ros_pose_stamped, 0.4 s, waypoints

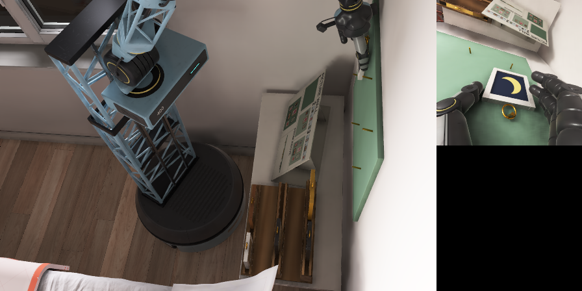R 661 376 631, 19 12 -97, -63 78 -2, 96, tips 0 -67 176, 30 53 178, 0 52 178, -30 78 178. Camera 927 -529 1674, -37 34 -86, 82 55 -14
pose: {position: {x: 0.6608, y: 0.3764, z: 0.6313}, orientation: {x: -0.331, y: 0.937, z: 0.026, w: 0.112}}
gripper: {position: 0.0965}
thumb: {thumb_x: 0.0000, thumb_y: -0.0673, thumb_z: 0.1761}
index: {index_x: 0.0303, index_y: 0.0526, index_z: 0.1781}
middle: {middle_x: 0.0000, middle_y: 0.0524, middle_z: 0.1780}
ring: {ring_x: -0.0303, ring_y: 0.0779, ring_z: 0.1778}

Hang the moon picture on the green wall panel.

pose: {position: {x: 0.6591, y: 0.3752, z: 0.6313}, orientation: {x: -0.332, y: 0.936, z: 0.026, w: 0.112}}
gripper: {position: 0.1444}
thumb: {thumb_x: 0.0000, thumb_y: -0.0910, thumb_z: 0.1738}
index: {index_x: 0.0303, index_y: 0.0794, index_z: 0.1782}
middle: {middle_x: 0.0000, middle_y: 0.0792, middle_z: 0.1781}
ring: {ring_x: -0.0303, ring_y: 0.0883, ring_z: 0.1783}
